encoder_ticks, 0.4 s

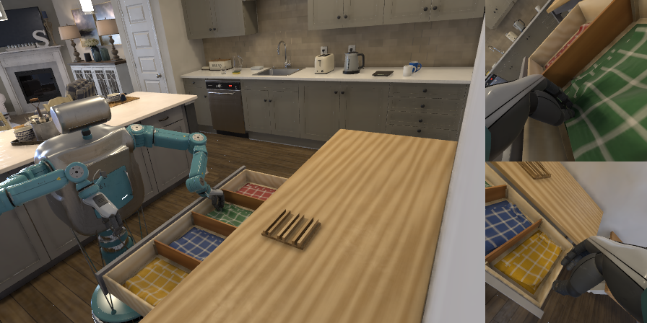R joints 117 53 -92 121 77 -84 69, 486 -199 1003, -15 0 -99, 99 1 -15, 35, tips 15 22 124, 21 72 125, 4 72 125. L joints 78 46 -94 100 51 -104 148, 481 334 755, 0 0 -100, 0 -100 0, 0, tips 15 -42 123, 21 -56 124, 4 -48 124. Torso joints 234. Base. Camera 1412 -599 1616, -56 71 -43, 81 58 -11
3378,2645,998,3428,2925,1097,2835,35,15,22,124,21,72,125,4,72,125,2941,2568,976,3180,2625,859,3730,0,15,-42,123,21,-56,124,4,-48,124,234,0,0,2048

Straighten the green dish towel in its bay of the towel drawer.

3378,2646,998,3428,2925,1097,2835,35,15,21,124,21,72,125,4,72,125,2950,2572,984,3193,2634,843,3727,0,17,-52,119,21,-51,123,5,-46,123,234,0,0,2048
